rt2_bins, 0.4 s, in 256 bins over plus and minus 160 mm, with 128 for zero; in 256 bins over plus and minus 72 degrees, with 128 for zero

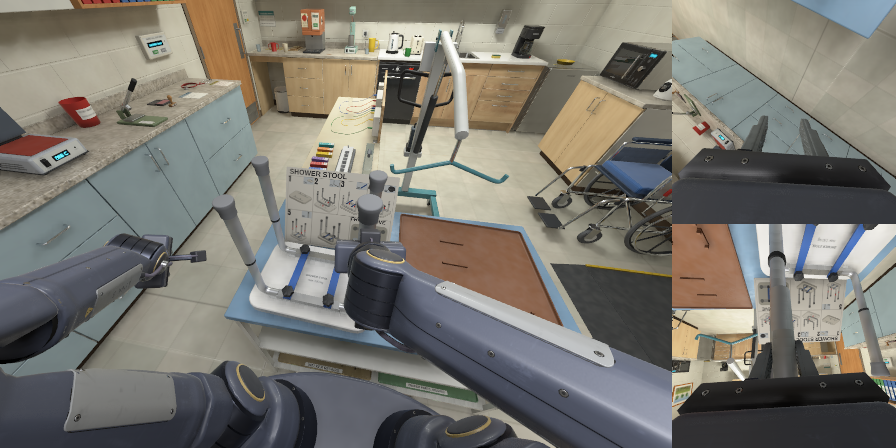R 363 9 358, 79 8 -61, -11 99 -2, 30. L 309 502 241, 40 50 -77, -82 -17 -54, 45. Base. Camera 51 15 728, 69 12 -71, 18 -98 0

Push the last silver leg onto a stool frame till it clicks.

0 128 128 124 128 128 128 255 128 128 128 128 128 128 150 128 128 128
